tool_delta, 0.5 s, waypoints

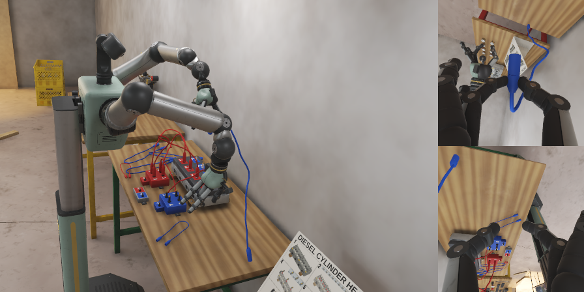R 26 695 1160, -14 98 16, -78 -1 -63, 33, tips 0 -26 145, 23 100 131, 0 25 146, -23 102 129. L 17 483 1402, 29 79 -55, 80 12 59, 10, tips 0 18 144, 23 -78 145, 0 -10 146, -23 -74 147. Base. Camera 1026, 3 38 92, 100 -9 0

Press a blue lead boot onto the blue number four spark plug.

R500499500500500500501t500500500i500503497m500500500r500499500 L589559574513499529490t500463477i500502501m500550455r500498499 B500500500
